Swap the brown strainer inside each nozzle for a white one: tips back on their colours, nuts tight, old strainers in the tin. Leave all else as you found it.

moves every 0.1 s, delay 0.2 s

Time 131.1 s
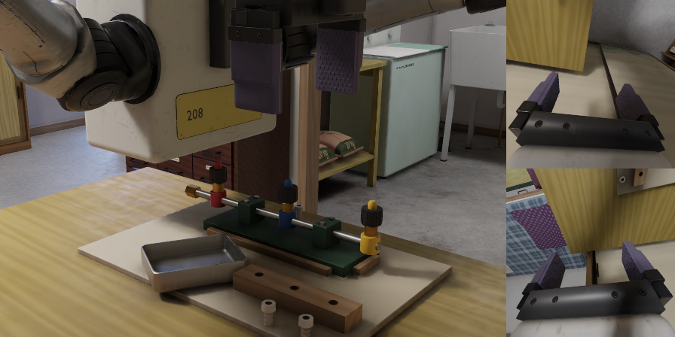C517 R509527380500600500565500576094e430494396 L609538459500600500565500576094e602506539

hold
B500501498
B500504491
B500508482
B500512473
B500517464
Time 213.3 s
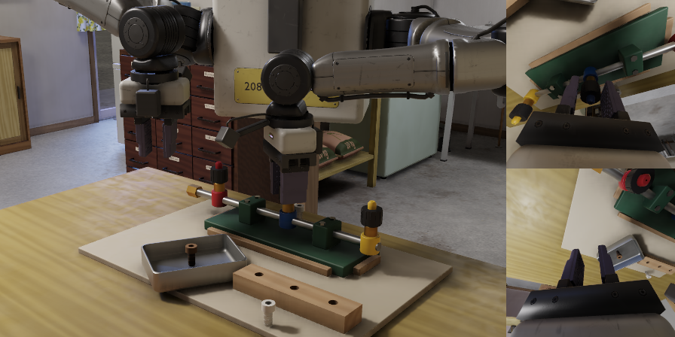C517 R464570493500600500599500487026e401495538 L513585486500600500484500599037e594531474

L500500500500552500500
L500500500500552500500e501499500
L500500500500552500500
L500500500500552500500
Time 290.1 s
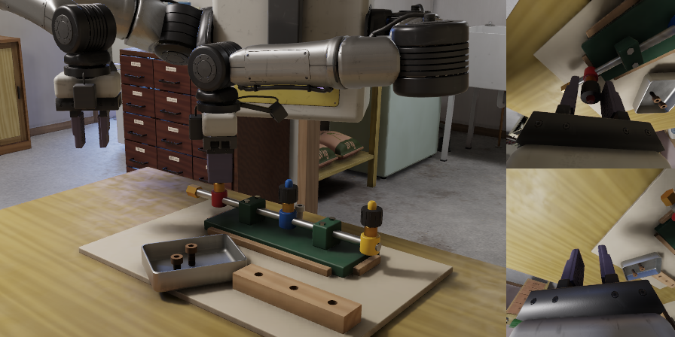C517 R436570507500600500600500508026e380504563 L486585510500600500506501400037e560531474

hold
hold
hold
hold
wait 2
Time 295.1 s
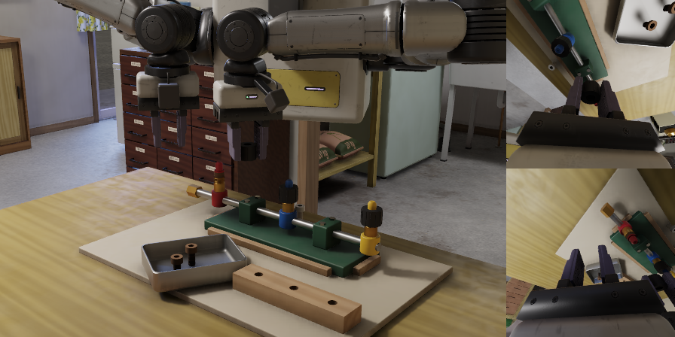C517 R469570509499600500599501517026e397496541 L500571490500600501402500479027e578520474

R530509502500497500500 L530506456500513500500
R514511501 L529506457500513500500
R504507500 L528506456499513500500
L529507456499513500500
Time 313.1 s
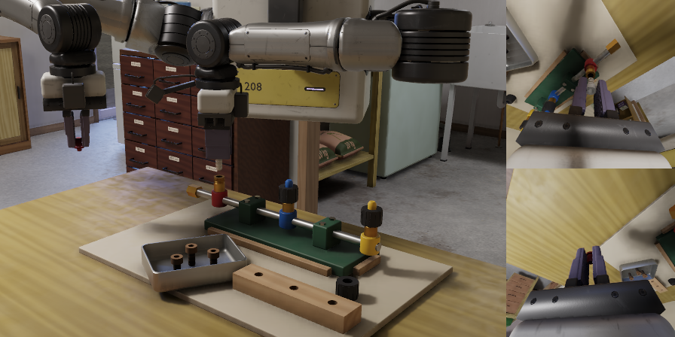C517 R430570508500600500598500522010e377508568 L486576510500600500508500600016e560527474

L500515500
L500514500
L500511500
L500506500
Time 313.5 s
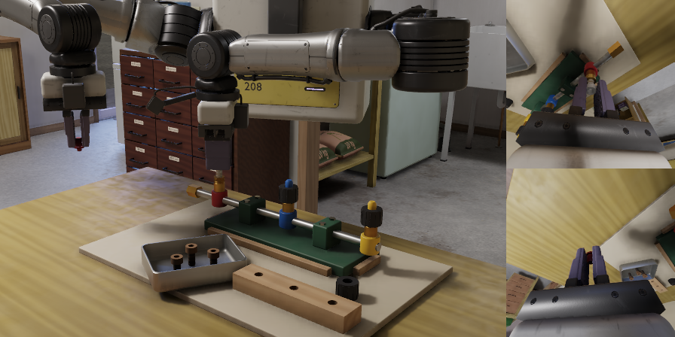C517 R430570508500600500598500522010e377508568 L486581510500600500508500600016e560530474

hold
hold
L501501500500500500509
hold
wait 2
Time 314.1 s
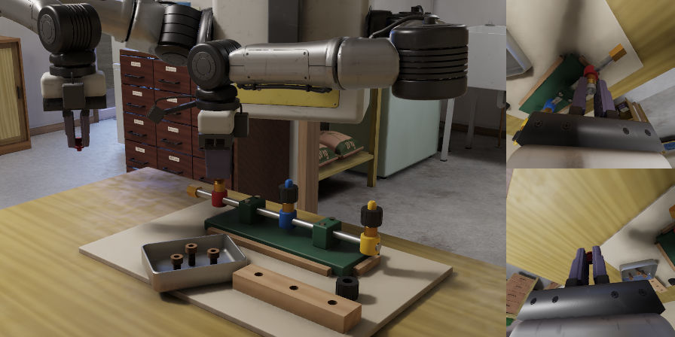C517 R430570508500600500598500522010e377508568 L486584510500600500508500600016e560532474

hold
hold
L500496500
L500489500
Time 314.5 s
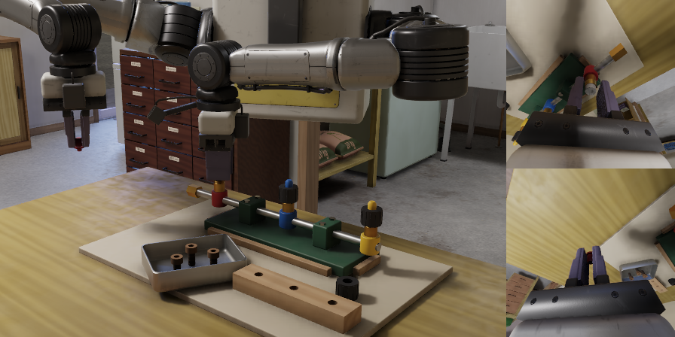C517 R430570508500600500598500522010e377508568 L487584510500600500508500600025e560532474

R503500500 L502479497500497500517
R509500500 L505469492500490500500
R521501501 L511469482500485500500
R533502502 L519478470500483500500
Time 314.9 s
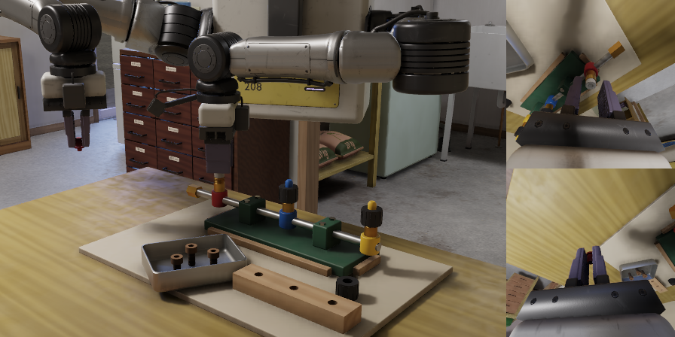C517 R431570508500600500598500522010e378508568 L487579510500600500506500600034e561529474

R543503502e518487469 L526489462500482500500
R548503502e523485464 L527498459500482500500
R550503502e527486461 L527505458500482500500
R550503502e530488461 L527508459500482500500
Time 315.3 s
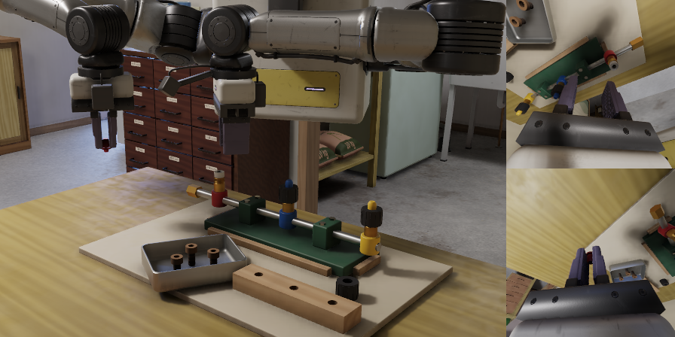C517 R444571508500600500598500522010e382504559 L494570498500600500482500598042e572524473

R550503502e534489461 L527508459500482500500
R550503502e535490463 L527507459500482500500
R548505503e538493464 L527507459500482500500
R545507502e538496467 L527508460500482499500
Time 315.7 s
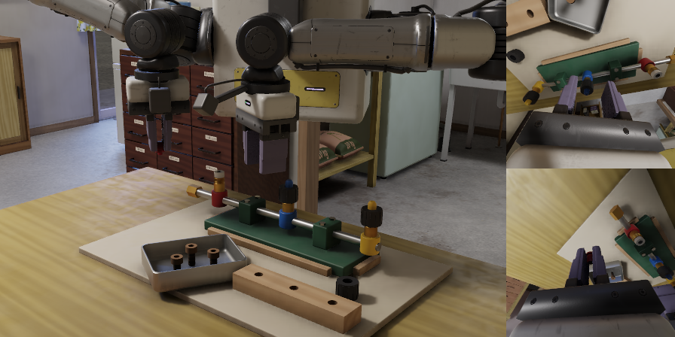C517 R465572509500600500598500522010e395499542 L506572480500600500456500590042e588526474

R535509502 L526508460499482499500
R520509501 L526509459499482500500
R508507500 L525512460500482500500
R502504500 L524518463500482500500
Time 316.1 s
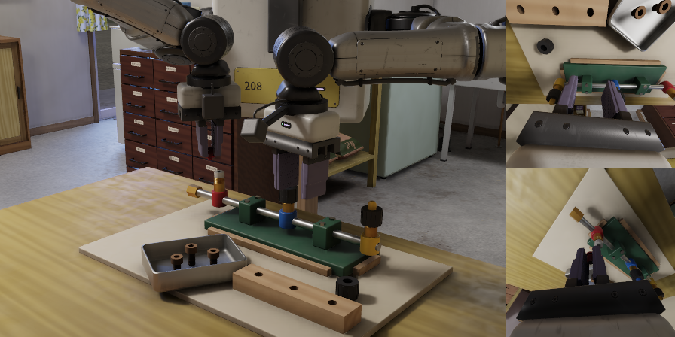C517 R484575510500600500598500522010e411497527 L517575462501600500433500574042e598528475

L521526468499482500500
L516533477499483500500
R500500500 L509533487500487500500
L503524495500492500500
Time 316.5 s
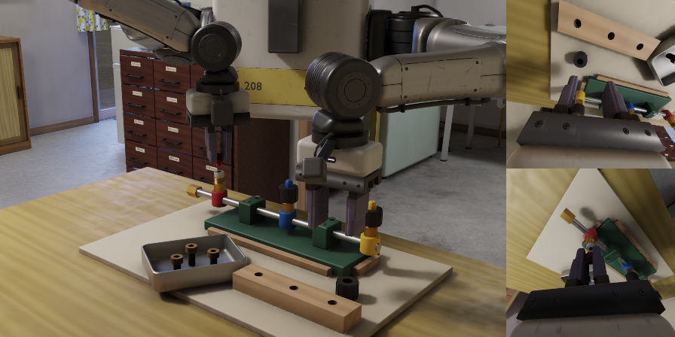C517 R486577510500600500598500522010e413498525 L528583446500600500415500553042e603533476

L500513498
L500505500
hold
L500500500
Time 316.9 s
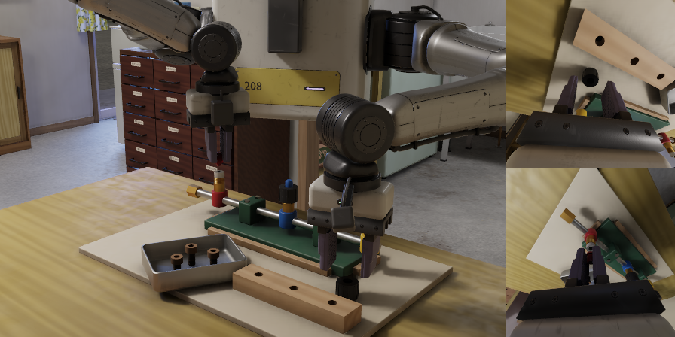C517 R486577510500600500598500522010e413498525 L530594442500600501409500541042e604538477

hold
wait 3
R500502500 L500504500
R500505501 L500508500e500499500
R500507501 L500515500e499504500
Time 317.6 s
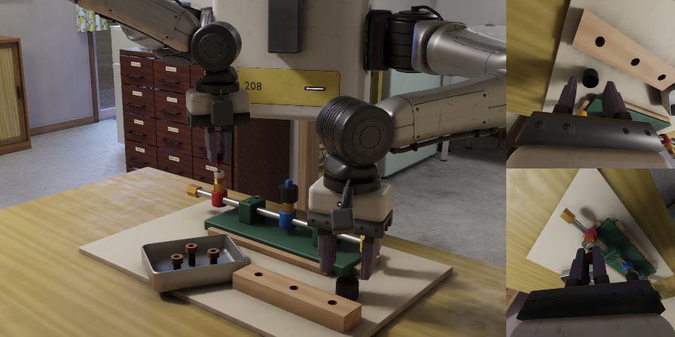C517 R486577510500600500598500522010e413498525 L530594442500600500409500542042e604538477

R500507501 L500518500e498507500
R500507500 L500517500e498509500
R500506500 L500511500e499506500
R500503500 L500505500
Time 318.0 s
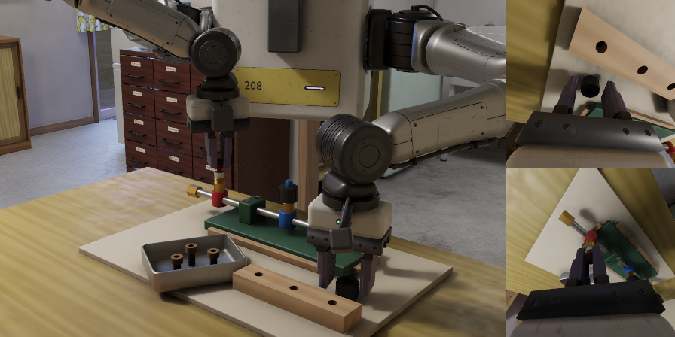C517 R486580510500600500598500522010e413499524 L530601442500600500409500542042e603540477

R500501500 L500501500
hold
L500500500500500500460
L500500500500500500460
L500500500500500500460
hold
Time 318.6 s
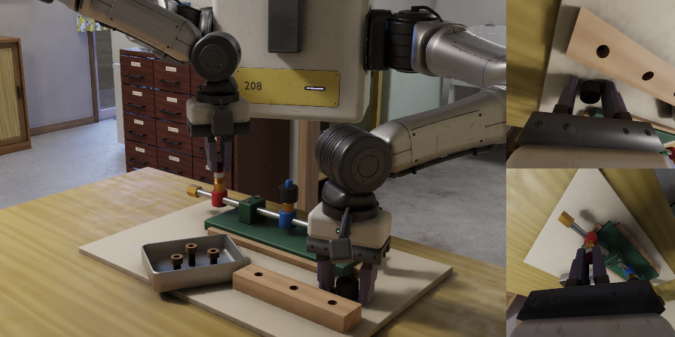C517 R486581510500600500598500522010e413500524 L530603442500600500409500542042e603542477

L500500500500500500463
hold
hold
hold
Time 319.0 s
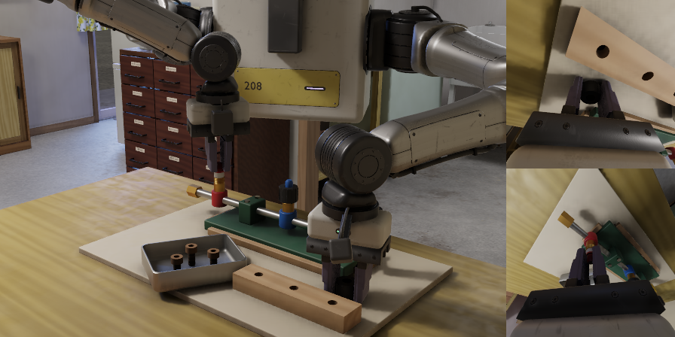C517 R486581510500600500598500522010e413500524 L530603442500600500409500542028e603542477

hold
hold
hold
hold
R500501500500500500512
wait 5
R500495500 L500496500500499500500
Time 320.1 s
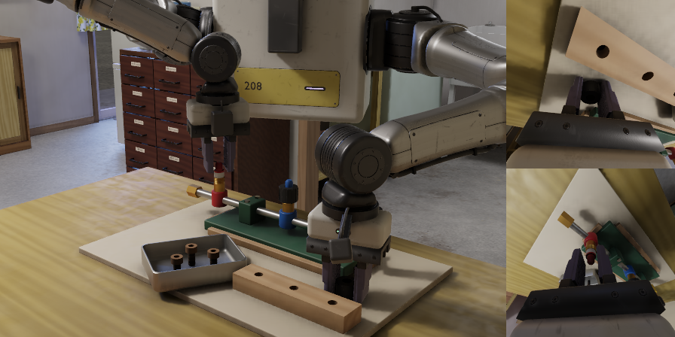C517 R486581510500600500598500522022e413500524 L530603442500600500409500542028e603542477

R500487500 L500489500500498500500
R494483500500500500504 L499476502500495500500
R482483499 L497463505500490500500
R469486498e473495526 L491456513500487500500
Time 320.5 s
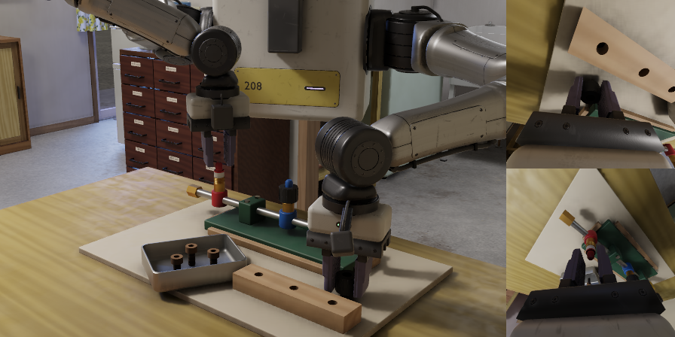C517 R486578510500600500598500522022e413499525 L530599443500600500408500539028e603541477

R458489498e465499533 L484456523500485500500
R453490498e462504536 L479464533500484500500
R451492497e463507538 L474475539500484500500
R451494497e467509538 L472484543501485500500
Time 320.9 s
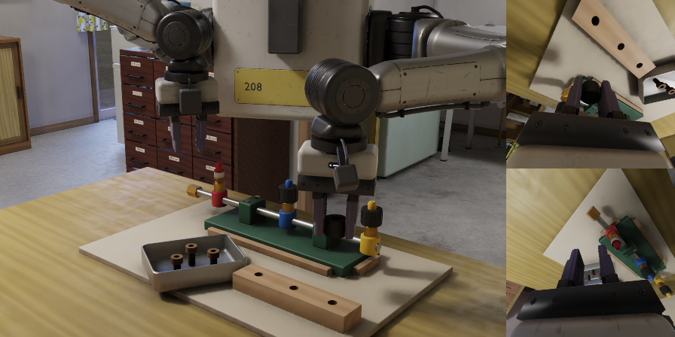C517 R472572510500600500598500522026e402497535 L525581450500600499402500520028e603533476

R450494498e470511539 L470489546501485500500
R452495497e474511537 L470491546501484500500
R455497497e478512533 L470492546501484500500
R464500498e484511525 L470491545500484500500
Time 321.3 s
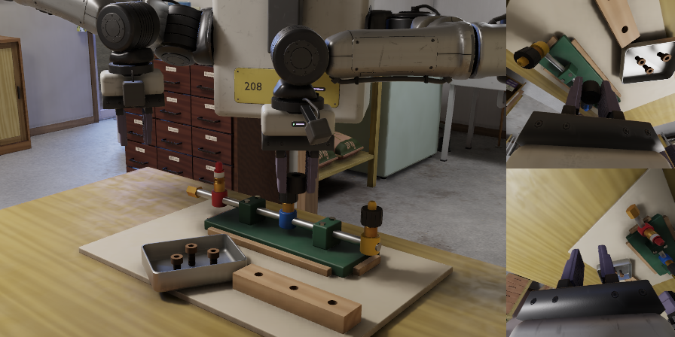C517 R450569508501600500598499522026e387501552 L513574469500600500400500497028e596527475

R477504499 L470491546500484500500
R489505499 L470492546501484500500
R496503499 L470493546501484500500e460487501
L471497544500484500500
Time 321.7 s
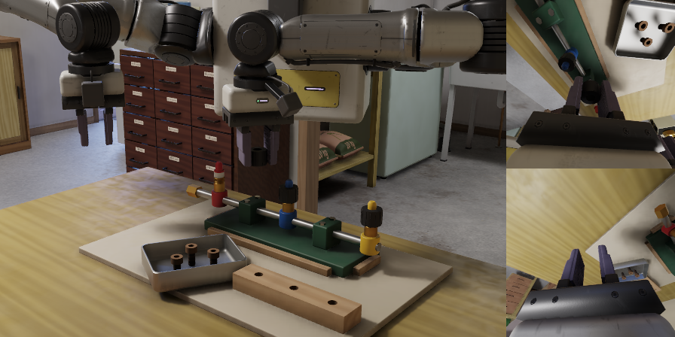C517 R437570508500600500598500522026e380506563 L500571489500600500404500474028e583524473

L472504541500485500500
L479511532501488500500
L489515518500492500500
L497513506500496501500
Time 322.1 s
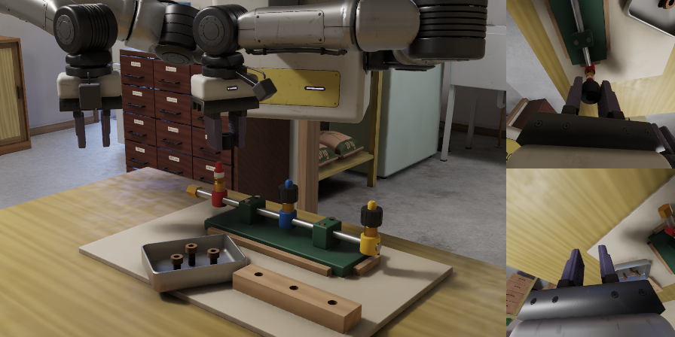C517 R436570508500600500598500522026e379506564 L488571507500600500412500453028e565519475

hold
L500501499
hold
hold
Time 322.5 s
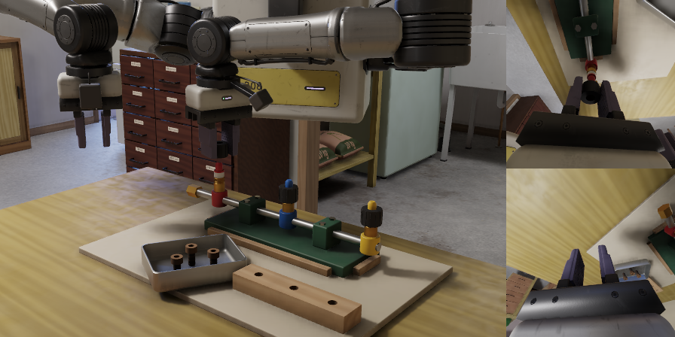C517 R436570508500600500598500522026e379506564 L486575510500600500415500448028e560522475

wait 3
L500504499500497500500
L500508499500494500500
L500512499500492500500
L500514500500491500500
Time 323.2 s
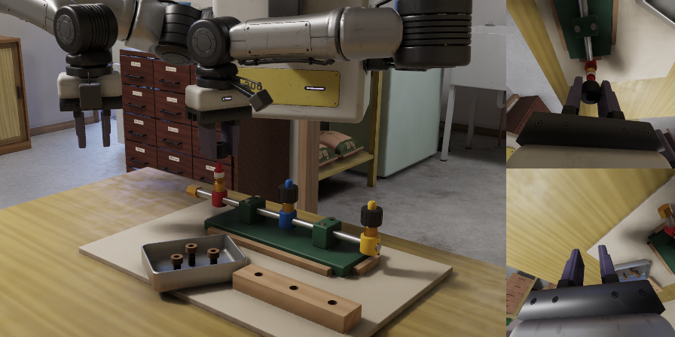C517 R436570508500600500598500522026e379506564 L486575510500600500415500447028e560522475

L500515500500491500500
L500514500500492500500
L500511500500493500500
L500507500500495500500
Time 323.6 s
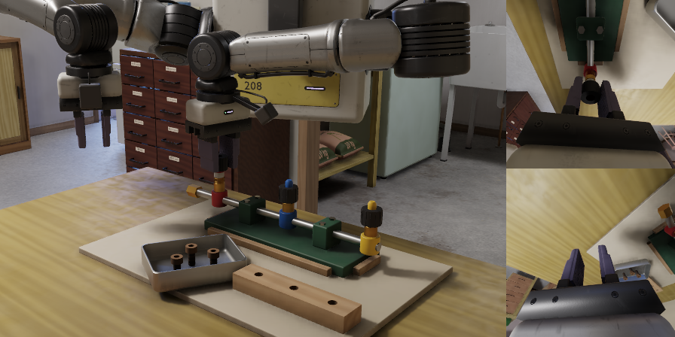C517 R436570508500600500598500522026e379506564 L486581510500600500423500436028e560525474

L500504500
L500502500500499500500
hold
hold
